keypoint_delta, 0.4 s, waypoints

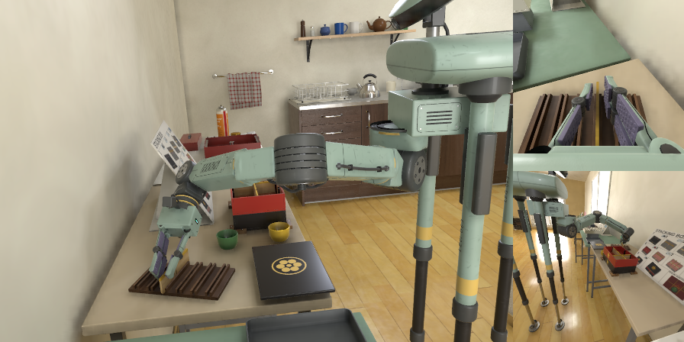R -229 435 787, -21 57 -79, -97 1 26, 19. Base. Camera 1290, -2 28 96, 100 7 0

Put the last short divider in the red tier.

R501506500480500505517500495 B500500500
